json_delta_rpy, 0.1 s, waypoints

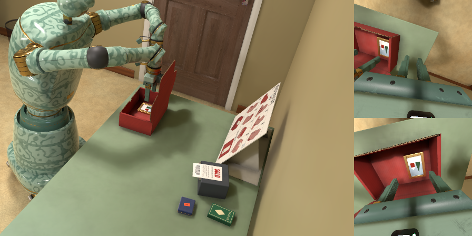R 576 36 867, 1 -1 -100, -6 100 -1, 81. L 512 204 896, 6 -20 -98, -5 98 -20, 21. Base. Camera 1064 -1344 1830, -19 78 -59, 93 34 15

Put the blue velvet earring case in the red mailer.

{"right": {"position": {"x": 8.3, "y": -94.1, "z": 2.6}, "rotation": {"roll": -0.1, "pitch": 0.4, "yaw": 10.0}, "grip": 0.77}, "left": {"position": {"x": -0.4, "y": -0.6, "z": 0.3}, "rotation": {"roll": -0.8, "pitch": 0.0, "yaw": -0.1}}, "base": {"forward": 0.0, "left": -0.2, "turn_left": 0.0}}
